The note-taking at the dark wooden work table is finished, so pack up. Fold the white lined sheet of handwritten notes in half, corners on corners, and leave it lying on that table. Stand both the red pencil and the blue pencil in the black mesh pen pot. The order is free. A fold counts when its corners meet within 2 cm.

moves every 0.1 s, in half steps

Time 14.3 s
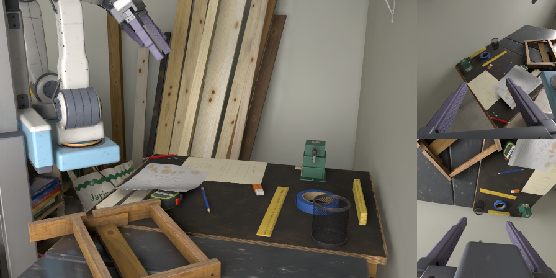C517 R477531511556583500509494599080e406491574 L456534640564553444428514432080e352491639

R500500500500500500460
R511506506501498497460
R531518515505496496465
R558534531507494490500
R584550545509490487500
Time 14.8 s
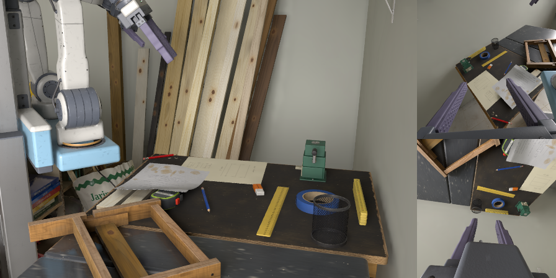C517 R483534513559581503507491599037e406491573 L456534640564553444428515432080e352491639

R599562563509490485500
R603568576510490482500
R599568587508492483500
R592568595506492484500
R581568601504494485500
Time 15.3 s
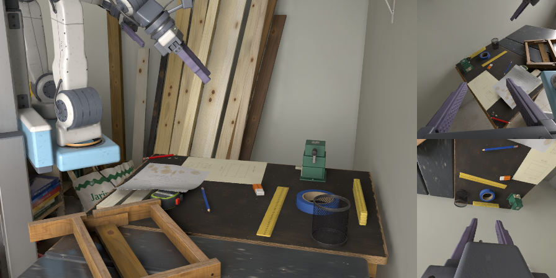C517 R502547529567574511499486599037e406491570 L456534640564553444428515432080e352491639

R573568607504496485500
R563566614503496488500
R554566618501498488500
R544566621498498492500
R535566625497500493500
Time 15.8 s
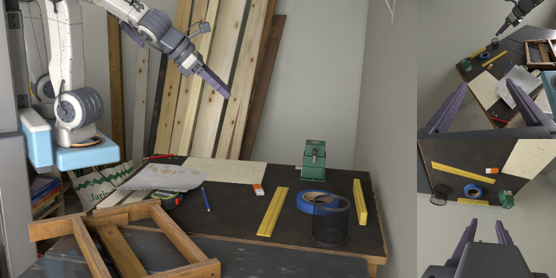C517 R514560550571569514496485599037e405490568 L456534640564553444428515432080e352491639

R525564627496500495500
R515564629496500495500
R506564629495500498500
R499564628495500498500
R489564630495500502500
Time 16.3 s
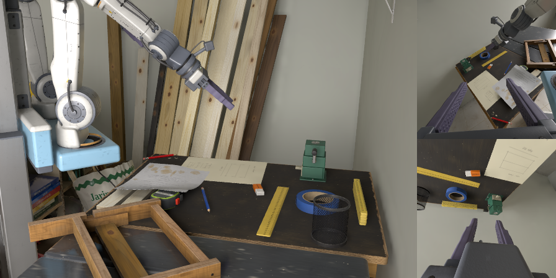C517 R517574578573567510496489599037e409490566 L456534640564553444428515432080e352491639

R480566630493498503500
R469568629492498506500
R456568626493498508500
R444568622493498510500
R432568617493498510500
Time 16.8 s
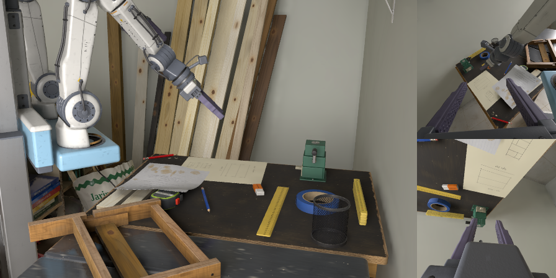C517 R510588603570571507496494600037e420491571 L456534640564553444428515432080e352491639

R420568609494498511500
R410568601492498512500
R398566590492498512500
R389564584495496513500
R380560575495496513500
